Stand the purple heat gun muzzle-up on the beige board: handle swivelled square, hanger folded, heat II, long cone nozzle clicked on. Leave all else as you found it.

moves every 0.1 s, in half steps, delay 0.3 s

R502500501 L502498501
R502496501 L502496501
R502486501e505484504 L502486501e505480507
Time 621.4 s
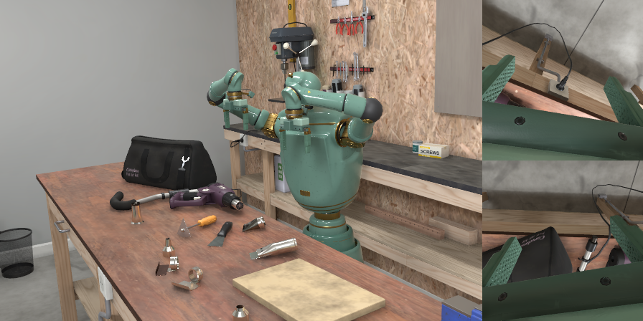C511 R489589852500600500568500427110e466558916 L546601771500600500568500427110e615564756

R503474503e511470506 L503474503e507462513
R505462504499500502500e514458509 L505462504499500502500e509450518
R505454504e515454507 L503454503e507448516
R502444501e518446507 L500444500e505440519
R500448500e518448507 L502448501e503444518
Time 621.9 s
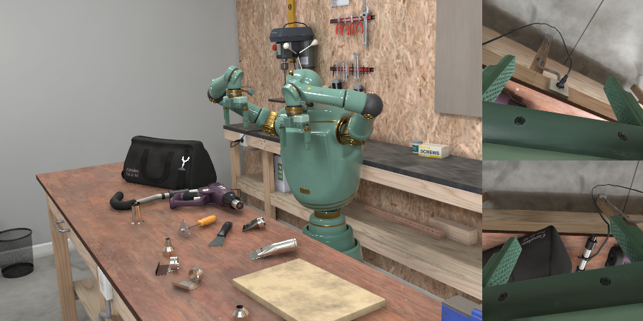C511 R489586852500600500568500427110e468554917 L546597771500600500568500427110e616559757

R502456501e513454506 L502456501e504452514
R502462501e511458506 L502462501e504456511
R500458500e511454506 L500458500e501454511
R500456500e513452506 L500456500e501452511
R502456501e512452504 L502456501e503452513
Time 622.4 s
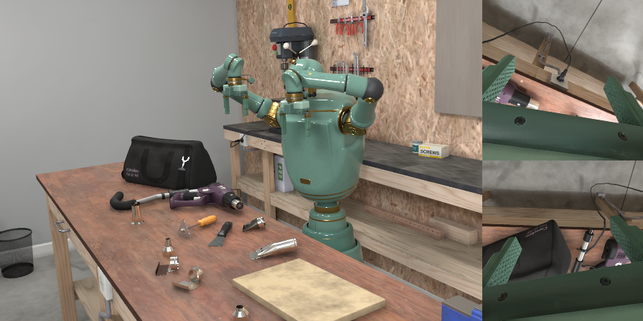C511 R490573852500600499568500427110e472541918 L547584771499600500568500427110e617545762

R502456501e512454504 L502456501e503452513
R500458500e510456503 L499458502e501456511
R500462500e509458505 L499462502e501458508
R500458500e510456503 L500458500e501456508
R500456500e510454503 L501456498e502454510
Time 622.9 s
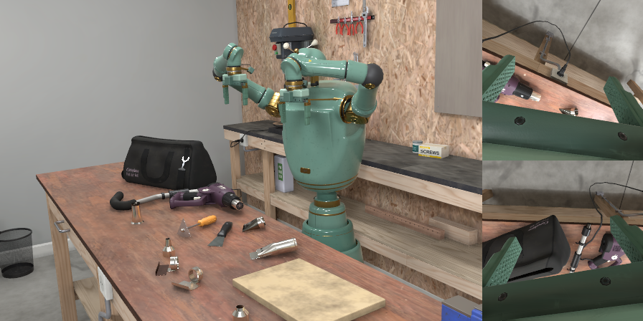C511 R490561852500600499568500427110e475529920 L547573771499600500568500427110e618533765

R500458500e509456502 L503458500e501456508
R500460500e509456502 L500460500e501456508
R500458500e509454502 L499458502e500456510
R500460500e509456502 L499460502e499456507
R500462500e506456502 L500462500e499456507
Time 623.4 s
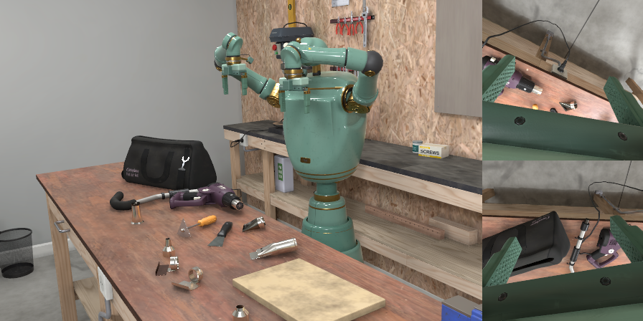C511 R489551852500600499568500427110e478517920 L547562771499600500568500427110e618521768

R500468500e503460503 L501468498e499458504
R500476500e503470503 L501478498e500470503
R500488500501500498500e503484500 L500490500500500500500e499484502
hold
R498498499500500500500
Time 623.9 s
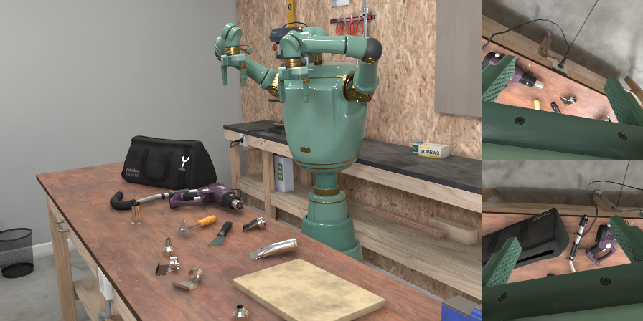C511 R489541852500600499568500427110e480506921 L546552771499600500568500427110e618509769

L500496500
hold
hold
hold
B502501499
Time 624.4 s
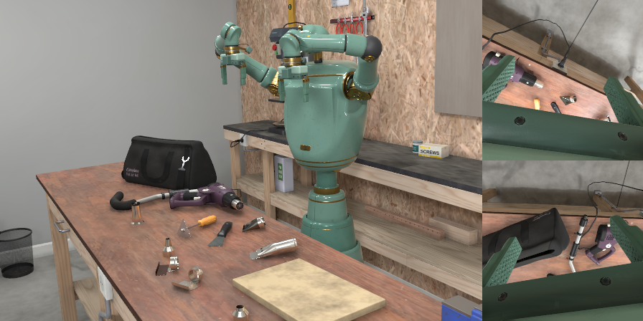C511 R489541851500600500568500427110e480504921 L546552771500600500568500427110e618508770

B505502499
B507503499
B509504498
B511505497
B512506497
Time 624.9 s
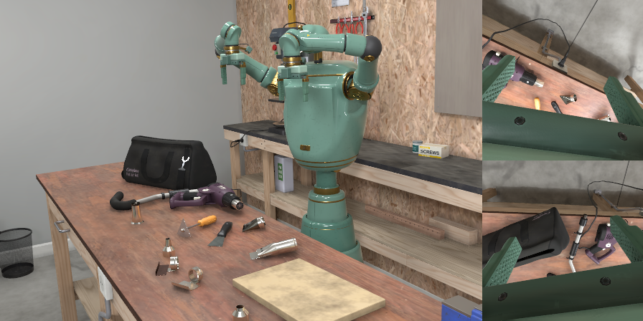C511 R489540851500600500568500427110e479504920 L545552770499600500568500427110e617507769

B514507497
B517508496
B519509495
B520510495
B521510495
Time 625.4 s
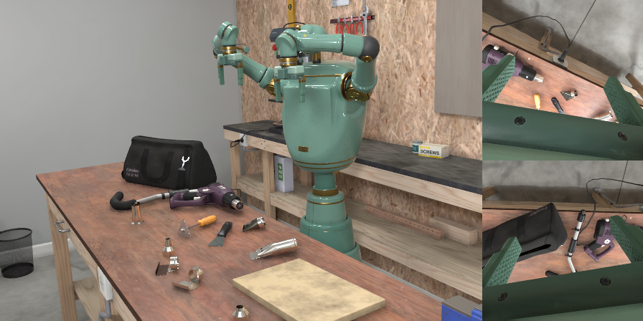C511 R485540845500600500567500426110e477504915 L541552764499600500567500426110e614507763

B523511495
B524511494
B526512494
L500500500 B527513494
B527513493
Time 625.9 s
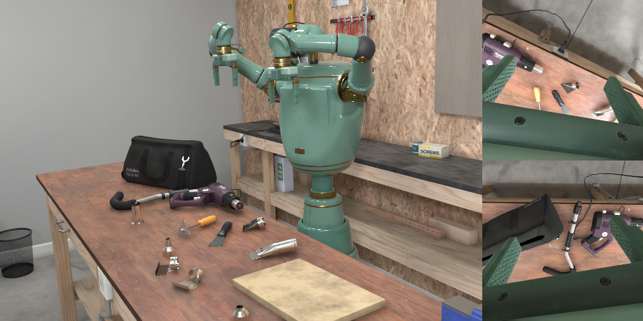C511 R480540836500600500566500425110e473504906 L534552753499600500566500425110e607507751

B528513493
B529513493
B530514493
B530514493
B530514493
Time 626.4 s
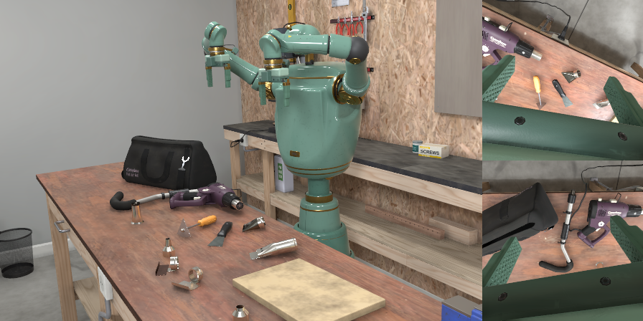C511 R473540824500600500564500423110e468504894 L525552740499600500564500423110e598507736

B530514493
B530514493
B529514493
B529514493
B528513493
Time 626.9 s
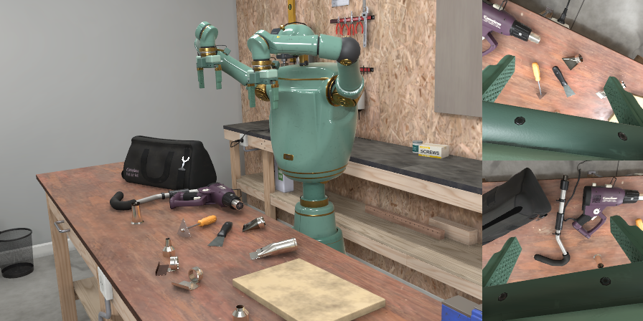C511 R464540811500600500562500421110e461504882 L514552726499600500562500421110e587507720

B527513493
B527512493
B526512494
B524511495
B523511495
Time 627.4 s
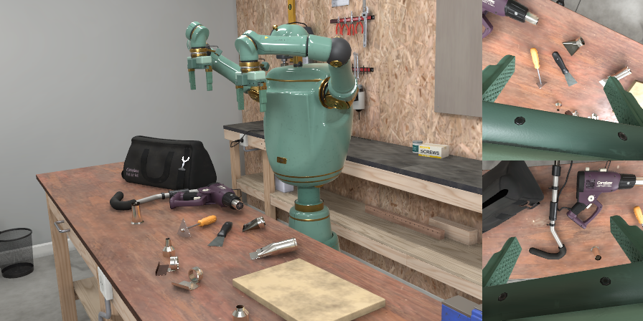C511 R456540799500600500560500420110e455504870 L504552712500600500560500420110e576507705

B522510495
B520510495
B518509495
B517508496
B515507496
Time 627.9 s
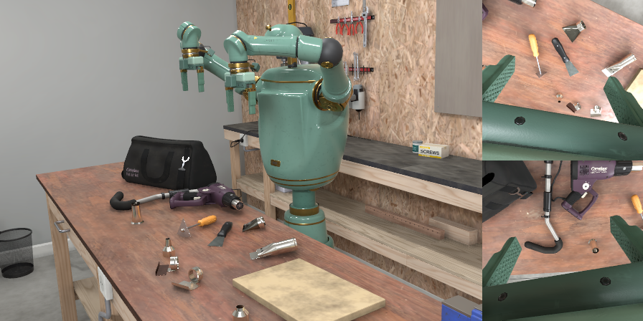C511 R449540789500600500558500419110e449504860 L495552702500600500558500419110e567507693

B513506497
B511505498
B509504498
B506503498
B504502499
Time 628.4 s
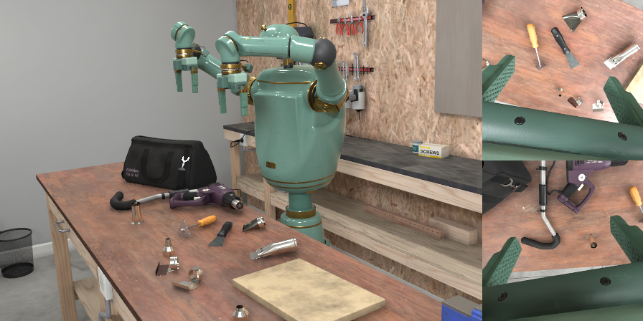C511 R444540783500600500557500418110e445504853 L489552695500600500557500418110e561507684

hold
hold
hold
hold
L499502502500502500500
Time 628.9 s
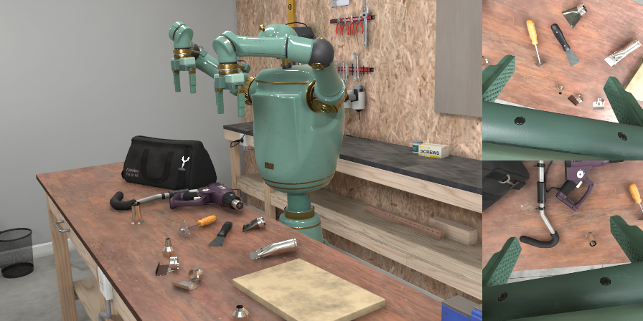C511 R443540781500600500557500418110e444504851 L488552693500600500557500418110e558507681

L496516507498508496500
L487540518493520491500
L479568532491534488500
L474592547491550483500
L474612563491562480500e418562505
L477628582493574480500
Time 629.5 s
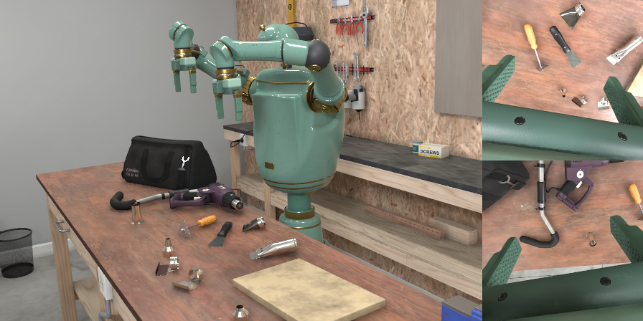C511 R443540781500600500557500418110e444504851 L486558695504600497548496412110e555509681

L481638603499582483500
L489640624505588484500e410604526
L501634643512590488500e419616533
L513620654517590494500e430622542
L522602658524584498500e446620547
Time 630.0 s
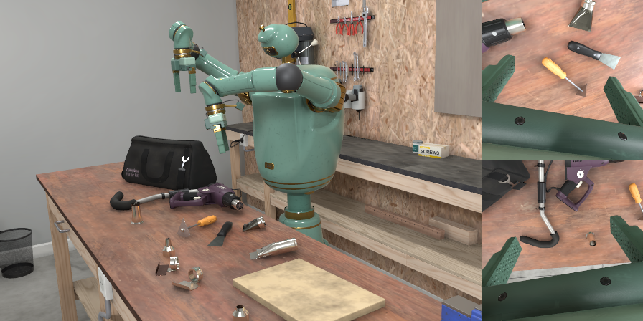C511 R443540781500600500557500418110e444504851 L479590716515598485485487402110e534525684

L529580655527574502500e459610550
L530556641527562505500e472600551
L529536620524550507500e482582545
L523520591519538507500e491560534
L516510559514522504500
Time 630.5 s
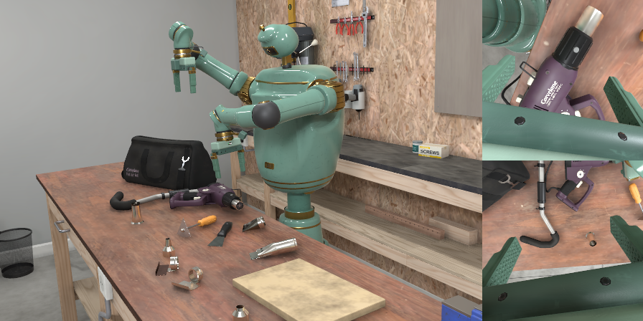C511 R443540781500600500557500418110e444504851 L484618755510599492421503438110e516555696

L508502526508510502500
L503500507
hold
hold
hold
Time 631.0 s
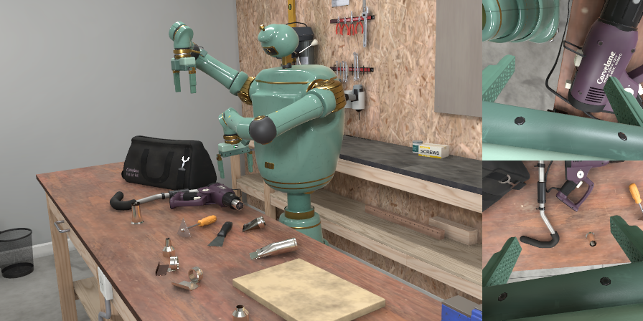C511 R443540781500600500557500418110e444504851 L488622772506600502409506460110e513568704

hold
R502504497499502497500
R506510490499504495500
R509516485496506491500e497506493
R512520479494510487500e497504493
R516524473493514484500e493508491
R521530466492518479500e491512488
